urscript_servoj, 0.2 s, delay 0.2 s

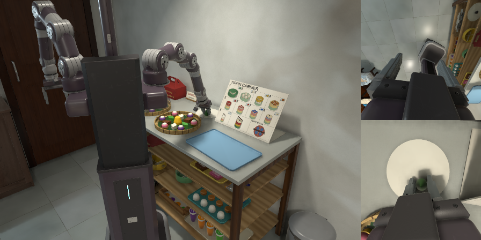R joints 43 85 20 50 -1 -5 0, 473 -567 24, 36 -33 -87, -67 -74 0, 32. L joints 35 19 28 115 0 18 -19, 314 364 269, 0 0 -100, 27 -96 0, 94. Torso joints 887. Base. Camera -1199 -86 790, 89 -15 -43, -18 -98 -3
servoj([0.7418, 1.4827, 0.3505, 0.8704, -0.0103, -0.0797, 0.0019]) # right
rq_move(168) # right
servoj([0.6086, 0.3395, 0.4971, 2.0001, 0.0021, 0.3096, -0.3400]) # left
rq_move(0) # left
set_torso([0.887])
set_base([0.000, 0.000, 0.0000])

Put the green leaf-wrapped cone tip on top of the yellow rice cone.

servoj([0.7423, 1.4614, 0.3587, 0.8869, -0.0071, -0.0828, -0.0012]) # right
rq_move(173) # right
